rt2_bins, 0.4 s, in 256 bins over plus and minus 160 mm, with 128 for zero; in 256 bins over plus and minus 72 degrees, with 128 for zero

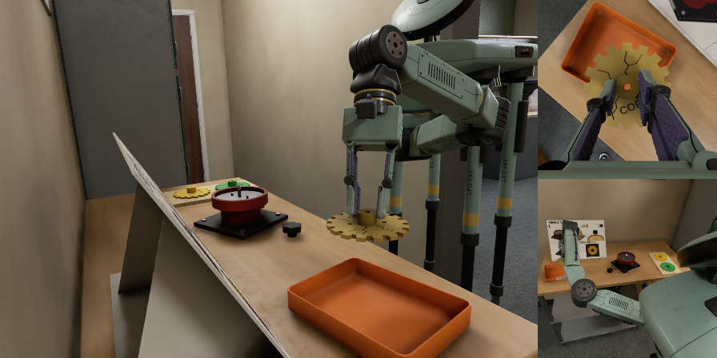R 831 337 146, 34 21 -92, 53 -85 0, 27. Camera 1252 691 317, -55 -80 -22, -82 58 -5

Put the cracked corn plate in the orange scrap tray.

0 143 146 110 128 128 128 255
